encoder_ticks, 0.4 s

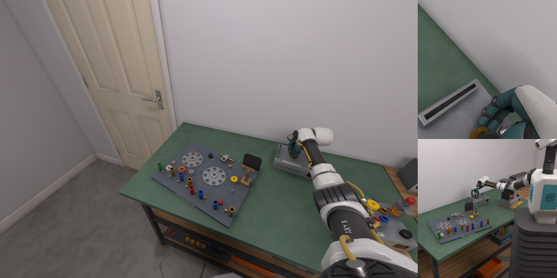R joints 32 49 51 39 -56 0, 485 -685 930, 1 -1 -100, 88 -47 1, 29, tips 15 22 125, 25 66 125, 6 67 126, -10 43 56, -22 42 51. Torso joints 409. Base. Head -22 38. Camera 75 -39 1524, 72 -29 -62, -38 -93 0
2416,2600,2634,2493,1411,2052,29,15,22,125,25,66,125,6,67,126,-10,43,56,-22,42,51,409,0,0,2048,1797,2480

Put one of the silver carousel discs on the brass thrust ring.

2409,2639,2717,2502,1338,2101,41,15,18,125,24,75,125,6,75,125,-10,40,62,-21,39,58,409,0,0,2048,1797,2480
